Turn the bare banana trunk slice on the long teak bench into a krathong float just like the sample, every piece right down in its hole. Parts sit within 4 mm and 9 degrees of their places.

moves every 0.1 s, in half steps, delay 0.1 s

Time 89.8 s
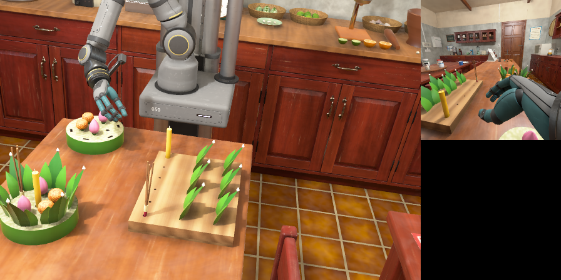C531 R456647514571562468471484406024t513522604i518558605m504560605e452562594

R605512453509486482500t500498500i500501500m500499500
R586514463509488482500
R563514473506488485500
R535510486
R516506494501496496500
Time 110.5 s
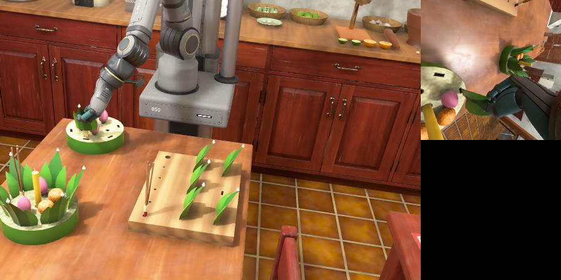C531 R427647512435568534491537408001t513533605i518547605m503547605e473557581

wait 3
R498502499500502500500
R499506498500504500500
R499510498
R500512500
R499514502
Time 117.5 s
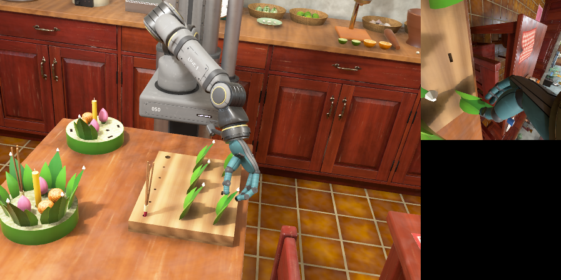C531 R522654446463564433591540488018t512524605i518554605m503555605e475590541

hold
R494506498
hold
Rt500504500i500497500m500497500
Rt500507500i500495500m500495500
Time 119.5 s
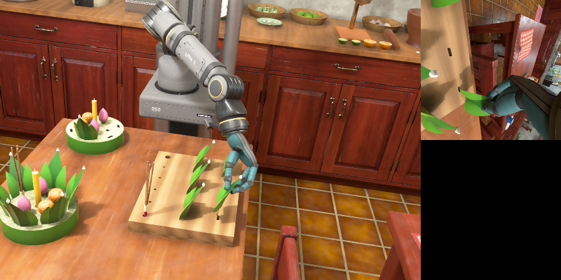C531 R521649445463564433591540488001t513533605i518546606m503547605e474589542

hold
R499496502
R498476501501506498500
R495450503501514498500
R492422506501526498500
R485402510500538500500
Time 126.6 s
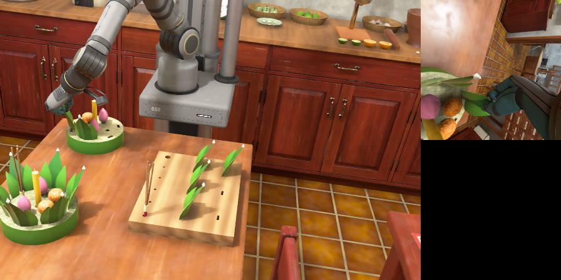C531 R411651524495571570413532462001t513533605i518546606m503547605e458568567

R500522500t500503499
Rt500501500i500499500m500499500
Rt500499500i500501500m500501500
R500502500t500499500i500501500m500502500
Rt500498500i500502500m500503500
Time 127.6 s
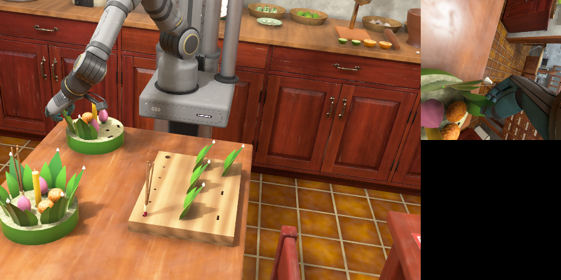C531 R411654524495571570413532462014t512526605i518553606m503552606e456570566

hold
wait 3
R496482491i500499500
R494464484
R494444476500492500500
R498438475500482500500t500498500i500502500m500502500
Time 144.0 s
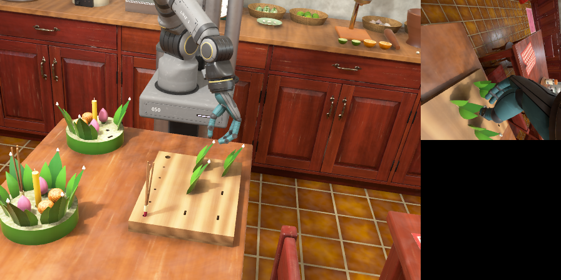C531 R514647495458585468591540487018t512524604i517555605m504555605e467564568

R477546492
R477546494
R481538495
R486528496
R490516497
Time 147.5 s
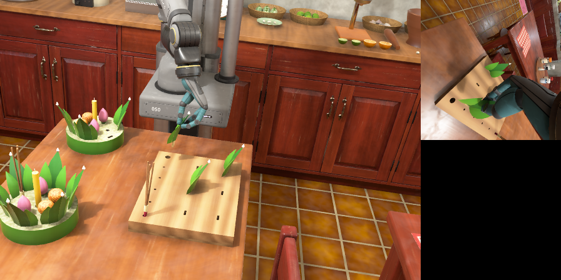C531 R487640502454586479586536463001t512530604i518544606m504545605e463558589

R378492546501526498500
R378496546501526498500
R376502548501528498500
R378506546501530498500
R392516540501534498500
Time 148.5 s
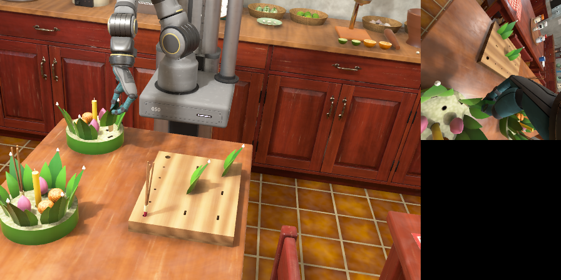C531 R446646519453588497567533433001t512530604i518544606m504545605e456560605

hold
hold
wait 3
R498502499499502498500
R500504500
R500508500
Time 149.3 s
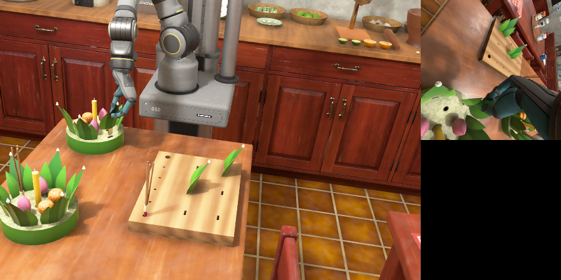C531 R447647519453588497566533433001t512530604i518544606m504545605e456560605

R500510500
R498514499
R498514499
R498510499
hold
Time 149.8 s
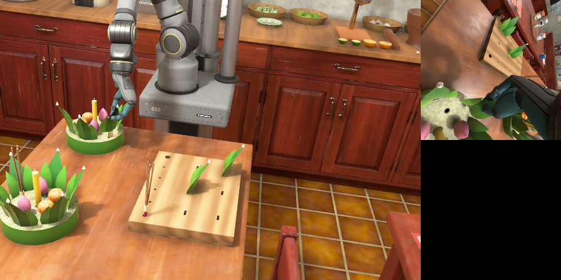C531 R447650519453588497566532432001t512530604i518544606m504545605e455560604

hold
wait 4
R498508499
R498516499
R500522500
R500524500t501503499i500498499
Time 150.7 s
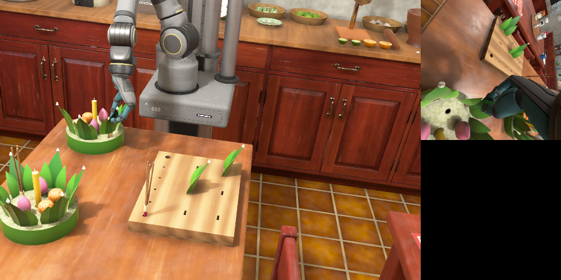C531 R446651519453588497566532432001t512530604i518544606m504545605e455560603

Rt500501500i500499500
Rt500499500i500501500m500501500
Rt500499500i500501500m500502500
Rt500498500i500502500m500503500
Rt500497500i500503500m500503500
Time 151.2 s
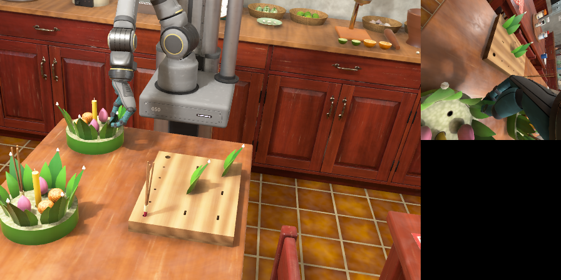C531 R446654519453588497566532432004t512529605i518545606m504546605e454561601

Rt500495500i500507500m500506500
Rt500497500i500507500
Rt500499500
hold
Ri500501499
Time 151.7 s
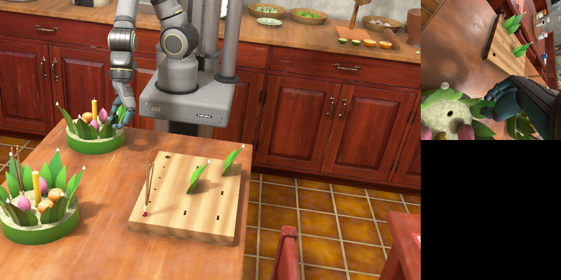C531 R446654519453588497566532432014t512525605i518552606m504552605e454561601

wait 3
R507484498
R514462493t500499500i500502500m500502500
R525436490505496497500
R537418485510494494500
R558416476517490490500
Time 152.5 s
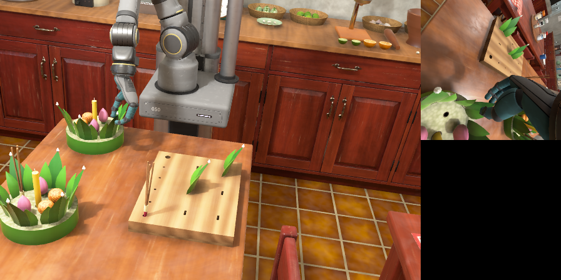C531 R449649518454589497566532433016t512525605i518554605m504554605e456560603

R581424466522486487500e508494461
R602440459524484486500e515494436
R612454453524484486500
R618468453522486487500
R620478451521488489500
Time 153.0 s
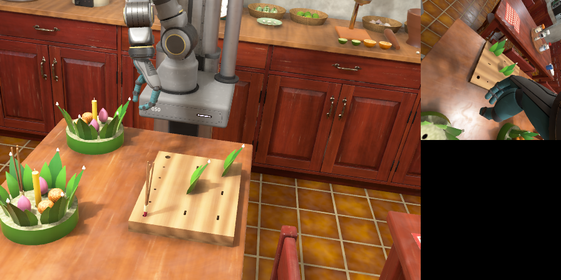C531 R469633511462592508576536446017t512524605i518555605m504554605e459559591

R620486451521488491500
R622492452519488492500
R622498452519488492500
R624504452519488492500
R624510452519488492500
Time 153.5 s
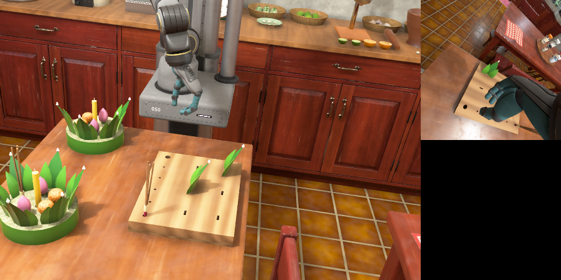C531 R492630501466592518582538457017t512524605i518555605m504554605e460563574

R624516452520488493500
R622524454521488491500
R619534455523486492500
R606548460525484492500
R589560468527484493500
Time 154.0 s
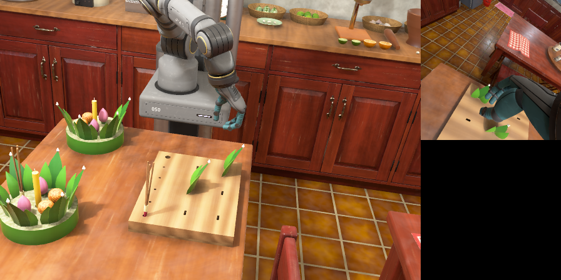C531 R519634491469590530587539471017t512524605i518555605m504554605e471578550

R559562478524486494500
R532554490518490494500
R511534497511494497500
R502516501
hold
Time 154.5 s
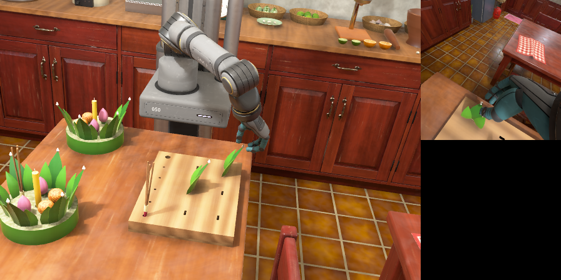C531 R531646487470585542591539486017t512524605i518555605m504554605e486596538

hold
hold
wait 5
R490516506
R485532510
R480544513
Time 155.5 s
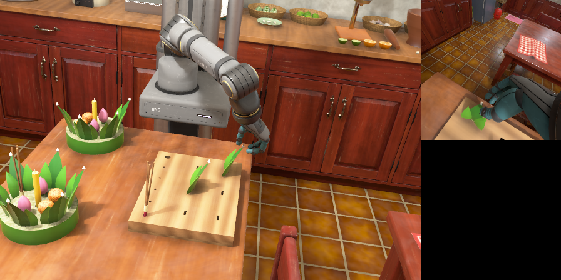C531 R531647488470585543591539487017t512524605i518555605m504554605e486596538

R480544513e465502501
R483536510
R485526509
R493516504
hold
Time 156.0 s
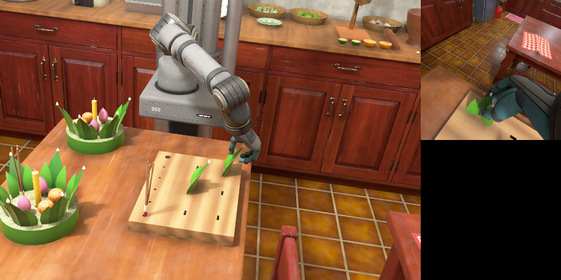C531 R528655490470585543591539487017t512524605i518555605m504554605e479596538

hold
Rt500504500i500499500m500498500
Rt500506500i500496500m500496500
Rm500496500
Rt500505500i500496500m500495500
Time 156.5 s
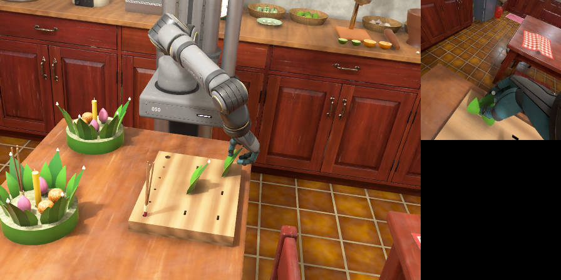C531 R527657490470585543591539487013t512527605i518554605m504552605e479596538

Rt500505500i500496500m500495500
Rt500505500i500496500m500495500
Rt500505500i500496500m500495500
Rt500501500i500496500m499500500
hold
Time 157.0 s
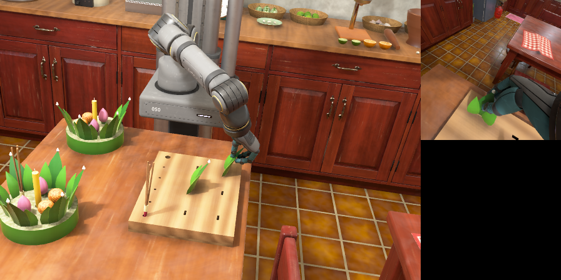C531 R527657490470585543591539487001t512533605i518548605m504546606e479596538

Rt501506498i499499499m500498499
R498498501
R498490501
R498482501
R500474500
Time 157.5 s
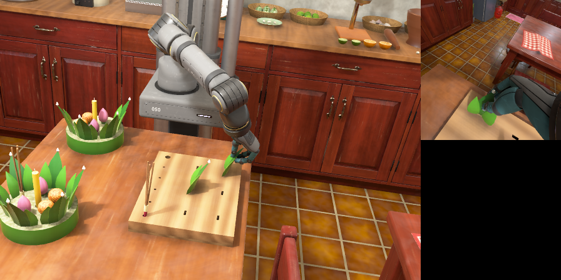C531 R527656490470585543591539487001t513534605i518548605m503546606e479596538

R500468500
R500462500499500502500
R498462499
R498472499
hold
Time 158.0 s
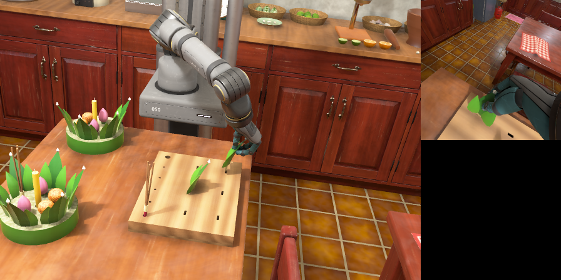C531 R527650490469585542591540487000t513534605i517548605m503546606e479594539

hold
Rt499504499i500497499
hold
R498496501500498500500
R495478505501490498500
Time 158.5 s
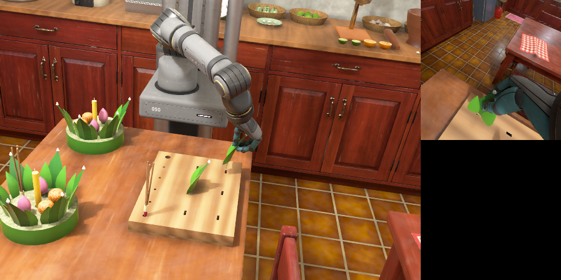C531 R527648490469585542591540487000t512534605i518548605m503546606e480593540

R490456508501480498500
R477438517501468498500
R462432527501460498500
R444432541501456498500
R428436551501454498500
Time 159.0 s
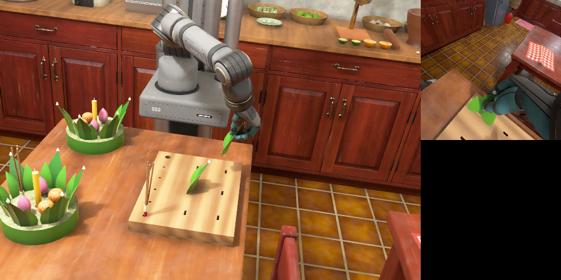C531 R523638493462586535592538505000t512534605i518548605m503546606e478588542

R414444560502454499500e437452541
R404452566502454499500
R396460572502456499500
R393466575502456499500
R391474577504458499500
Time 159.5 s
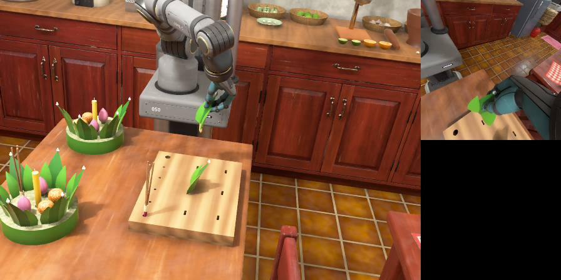C531 R506628504455586523587537532000t512534605i518548605m503546606e467579551

R389482576504460499500e440460579
R388488578504460499500e445464585
R388492578502462501500e449468590
R388498578502462501500
R389502576504462501500
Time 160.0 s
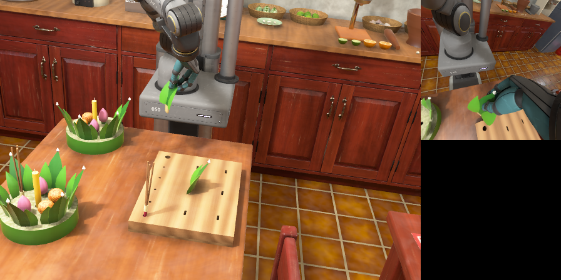C531 R482624520451586509573536558000t512534605i518548605m503546606e454570569

R387508576504460499500
R389512576504460499500
R389518576504458501500e468498599
R391526577504456501500e476502599
R396534572504454501500e479508596
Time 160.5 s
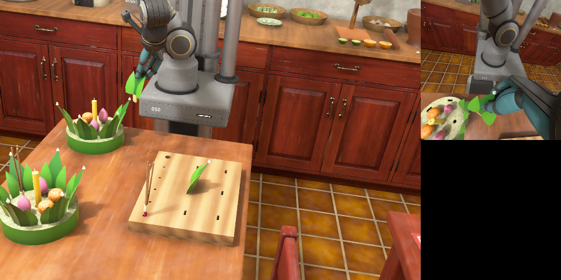C531 R459625536450587496554535577000t512534605i518548605m503546606e446567589

R404540566504454501500e491506591
R414548558504454501500e491512580
R429554549502454501500e488520569
R447560538502454501500
R462562525502458501500
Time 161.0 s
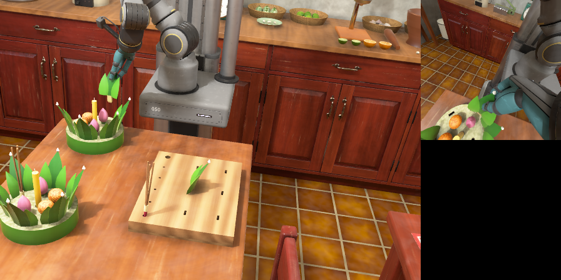C531 R439634550454587481524533591000t512534605i518548605m503546606e442569608

R480558513502470501500
R490550506502484501500
R498532501
R500516500500498500500
hold
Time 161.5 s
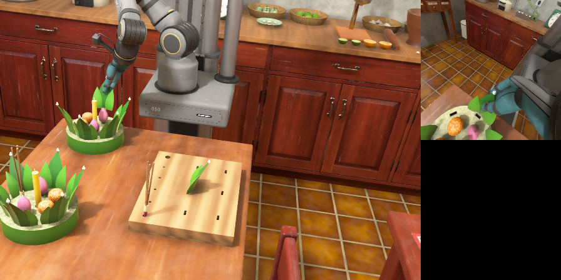C531 R434646553459587473505532595000t512534605i518548605m503546606e439573612

hold
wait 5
R499500496
hold
hold
hold
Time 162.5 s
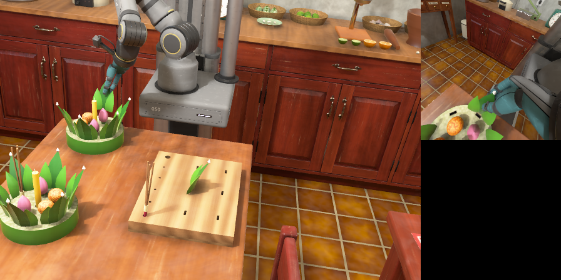C531 R434647553459587473505532595000t512534605i518548605m503546606e439573612

R500500500
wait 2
R500502500494502498500
R500504500490504497500
R498506499
R498508499496502499500
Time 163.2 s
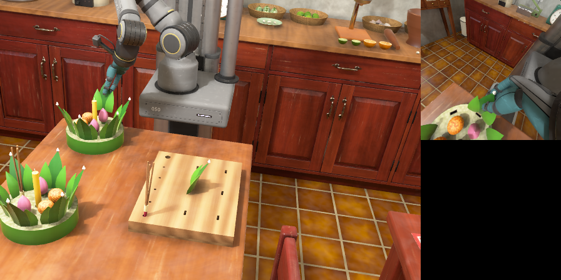C531 R434647553459586470507535593000t512534605i518548605m503546606e439573613

R499508498
R501508498
R501510498
R499512498
hold
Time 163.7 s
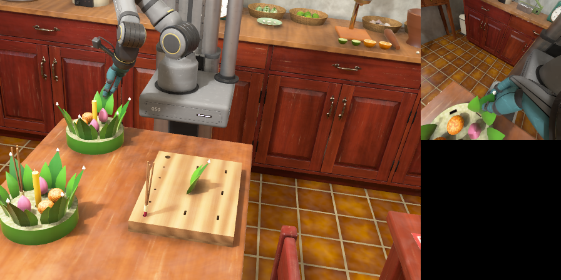C531 R434649553459586470507536593000t512534605i518548605m503546606e438574613

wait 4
R501500498
hold
hold
R500508500
R500516500
R500520500
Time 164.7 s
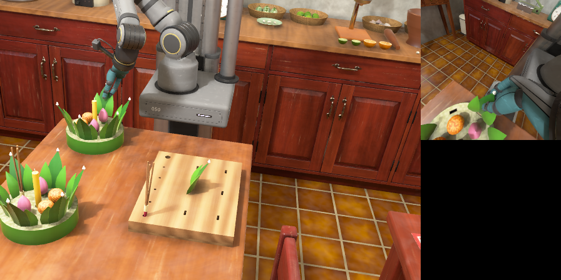C531 R434650553459586470507536593000t512534605i518548605m503546606e438574613

R501520498t500503499i500499500
R501514498t500501500m500499500
R501508498t500499500i500501500m500501500
Rt500499500i500501500m500502500
Rt500498500i500502500m500503500
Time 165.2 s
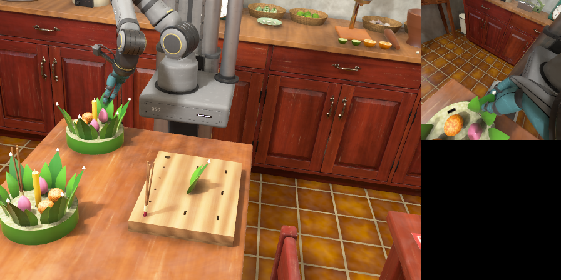C531 R434654553459586470507536593002t512533605i518548605m503546606e438574611

Rt500497500i500503500m500503500
Rt500493500i500506500m500505500
Ri500505500
Rt500496499i500502500
Ri500499500
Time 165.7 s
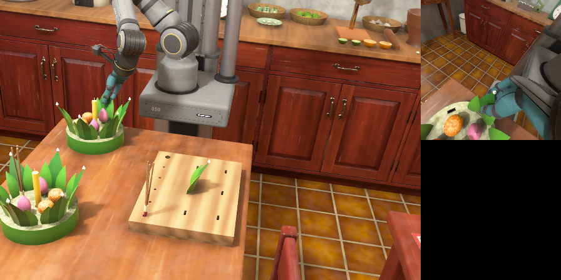C531 R434654553459586470507536593013t512527605i518554605m503552606e438574611

Ri500498500
hold
hold
R503482505
R507464512500502500500
R514446516499506496500
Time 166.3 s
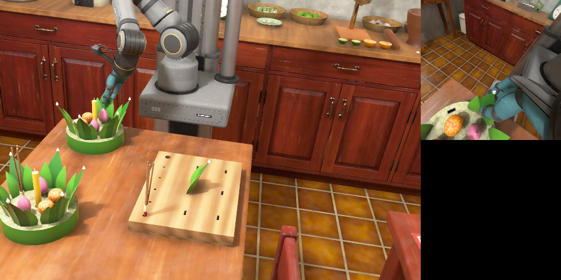C531 R434653553459586470507536593014t512526604i518552605m503553606e438574612

R520438511496512491500t500498500i500502500m500502499
R528442495494522484500
R537454477491530479500m500502500
R550464453490536477500
R562472436488536476500
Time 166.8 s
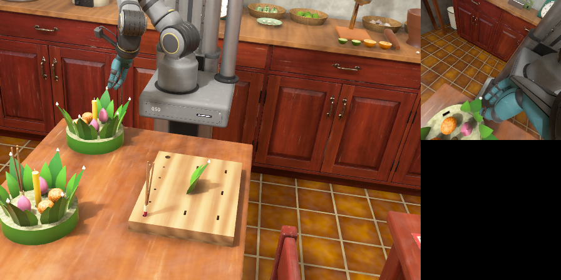C531 R439642554463588471521538590018t512524604i518554605m503554605e439574617

R574476422486536476500
R583480414483536477500
R589484408483534479500
R590488404482532481500
R590492402484530481500
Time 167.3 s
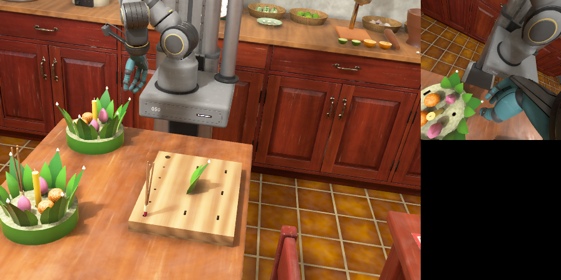C531 R457636536470591470552541575018t512524604i518554605m503555605e439571601

R590496402484530483500
R590498402481530485500
R590500402481528487500
R588502401481528487500
R588506401481528487500
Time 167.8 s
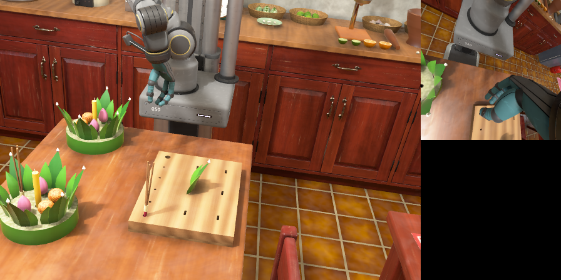C531 R477636515473590466571542556018t512524604i518554605m503555605e444570583

R586508401478530488500
R586510401476530488500
R586514401476532489500
R584518400474532489500
R581522404472534490500
